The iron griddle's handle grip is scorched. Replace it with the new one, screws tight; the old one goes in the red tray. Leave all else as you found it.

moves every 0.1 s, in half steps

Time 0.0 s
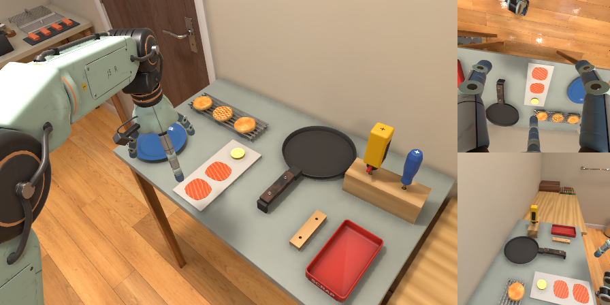C545 R454630382500600500458500591142t500418647i571541647m429541647e438552298

hold
B504501502
B513504506
B524509511
B536514517
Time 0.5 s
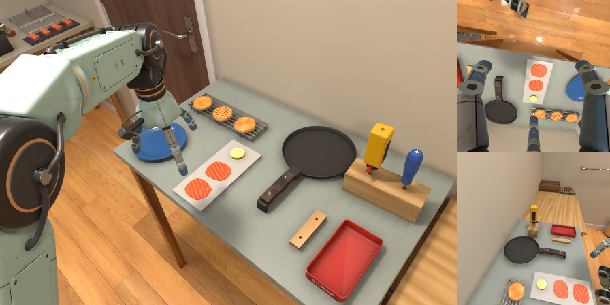C545 R456629388500600501455500590142t500418647i571541647m429541647e442552302

B546517522
B554519525
B556520526
B557521527
B556521527
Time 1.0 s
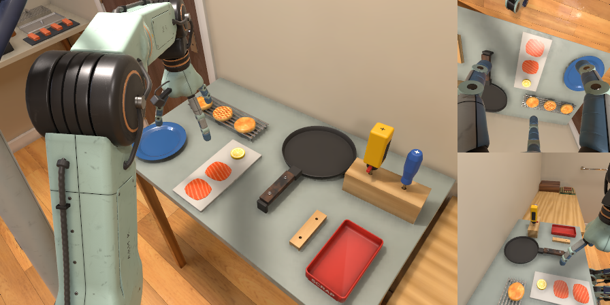C545 R465630414500600500447500585142t500418647i571541647m429541647e459552326

B552520525
B544516521
B535513517
B524509511
B512504505
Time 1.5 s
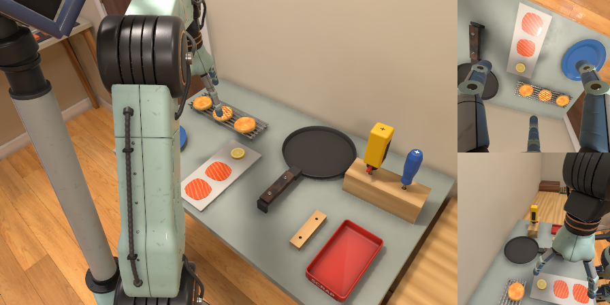C545 R470630432500600500441500581142t500418647i571541647m429541647e470552346

hold
hold
hold
hold
hold
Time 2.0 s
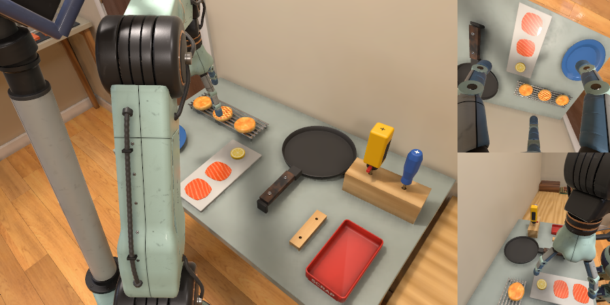C545 R470630432500600500441500581142t500418647i571541647m429541647e470552346

hold
hold
R517506493500512500500t500507500i494497500m506497500
R538512486500524498500t500512500i490494500m510494500
R561520478501540496500t500511500i490494500m510494500
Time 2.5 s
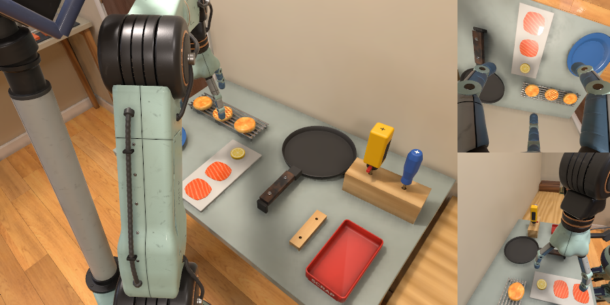C545 R474631430500600500449500586134t500425647i565538647m435538647e472552345

R578526471503552495500t500505500i500500499m500500499
R590530465503560495500t500506502i489494502m511494502
R594530465503562493500t500498500i497499500m503499500
R596532464503562493500t500500499
R594530465505562493500t500501499
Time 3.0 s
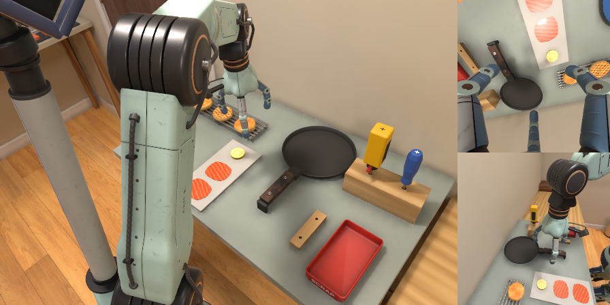C545 R501640420506600502508498600118t500431647i557533647m443533647e478550340

R594530465505564493500t500512501i485491501m515491501
R593532463507562495500t500501499i501500499m499500499
R596532464507562495500t500498499
R594530465507562495500
R596532464507562495500
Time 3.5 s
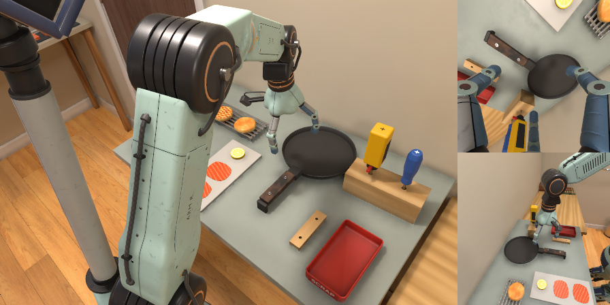C545 R527649410511599503563490577117t500433646i557533646m443533647e484551337

R594532465509562494500
R590532465509560494500
R582528468509554494500
R563520478507542495500
R542514485506528497500
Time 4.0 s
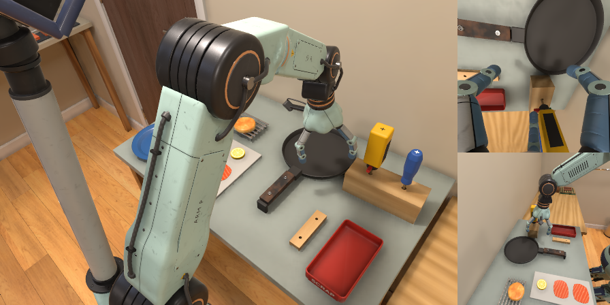C545 R549656402516599504591483537118t500433646i558534646m442534646e492554338

R521506493502514498500
R506502497
hold
hold
R505510493
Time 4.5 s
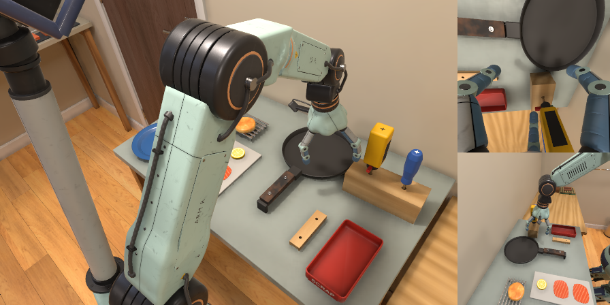C545 R551657401517598504592483534118t500433646i558534646m442534646e493554338

R514524484
R520534474
R524536474502500500500
R520528485
R516516497
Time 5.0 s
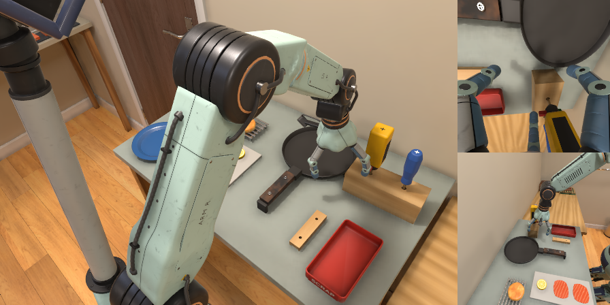C545 R556665396517598504592482534118t500433646i558534646m442534646e496556339

R513506508
R512502512
R512500514
R512500514
R508500511
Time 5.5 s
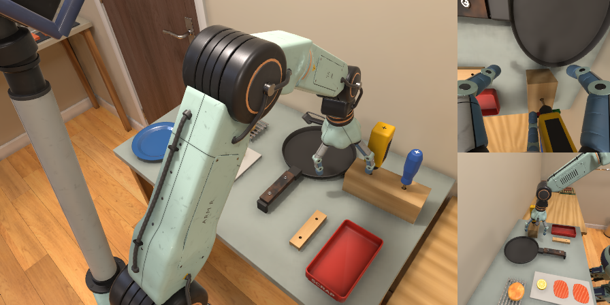C545 R559665399517598504592482534118t500433646i558534646m441532646e498558341

hold
hold
R488492490m502503501
R480482477498498502500
R489464457497490505500m501501500
